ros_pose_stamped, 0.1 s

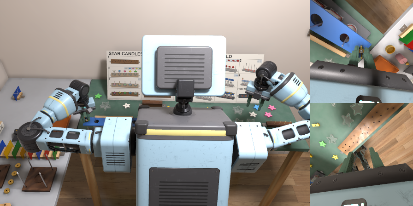R 349 -375 251, 0 0 -100, -51 -86 0, 44. L 362 459 124, 0 1 -100, -40 92 1, 15. Base. Camera -614 109 1164, 73 0 -68, 1 -100 1
right_pose: {position: {x: 0.3494, y: -0.3755, z: 0.2513}, orientation: {x: 0.964, y: -0.264, z: -0.002, w: 0.002}}
right_gripper: {position: 0.0437}
left_pose: {position: {x: 0.3625, y: 0.4591, z: 0.1244}, orientation: {x: -0.203, y: 0.979, z: 0.003, w: 0.001}}
left_gripper: {position: 0.0145}
base: {forward: 0.0000, left: 0.0000, turn_left: 0.000}

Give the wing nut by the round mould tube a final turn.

right_pose: {position: {x: 0.3496, y: -0.3755, z: 0.2512}, orientation: {x: 0.964, y: -0.264, z: -0.002, w: 0.002}}
left_pose: {position: {x: 0.3635, y: 0.4581, z: 0.1244}, orientation: {x: -0.069, y: 0.998, z: 0.003, w: 0.001}}
left_gripper: {position: 0.0000}
base: {forward: 0.0000, left: -0.0002, turn_left: 0.000}
